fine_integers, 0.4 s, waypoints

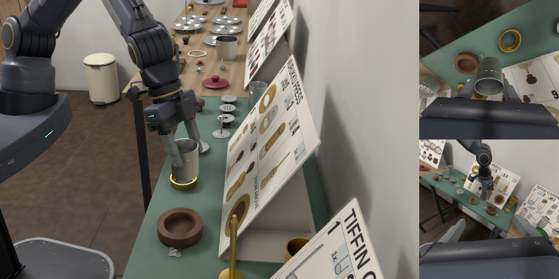R 316 -231 283, 78 45 -44, 61 -70 37, 110. L 601 -33 132, 34 -11 -94, 30 95 0, 57. Base. Camera 845 -669 567, -25 82 -51, 96 29 0
31571,-23142,28297,-23357,-12030,-16281,11000,60137,-3278,13195,4270,27505,-818,5727,0,0,0

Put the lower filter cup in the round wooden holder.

31575,-23201,28279,-23345,-12046,-16296,11000,62438,-12358,11181,5722,27251,-1121,4730,-5,-14,-7
